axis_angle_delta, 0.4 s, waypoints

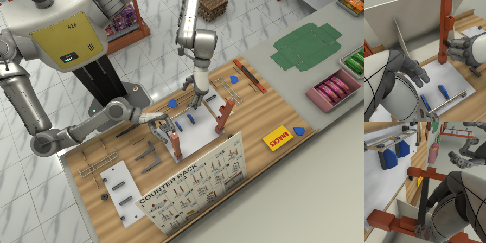R 674 143 932, 86 3 -50, -2 100 3, 14, tips 15 29 134, 16 72 135, 7 47 77, -11 44 69. L 574 298 976, -22 -39 -89, -97 19 16, 57, tips 13 -14 134, 26 -87 135, 7 -88 136, -11 -44 71. Base. Camera 920 67 1701, -33 19 -92, 54 84 -2

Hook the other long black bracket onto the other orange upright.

right position: -1.5 -0.1 0.9; thumb: 0.0 0.0 0.0; index: 0.0 0.0 0.0; middle: 0.0 0.0 0.3; ring: 0.0 -0.1 0.2
left position: 0.0 0.0 0.0; gripper: 5.8; thumb: 0.0 0.0 0.0; index: 0.0 0.0 0.0; middle: 0.0 0.0 0.0; ring: 0.0 0.0 0.0
base: 0.0 0.0 0.0
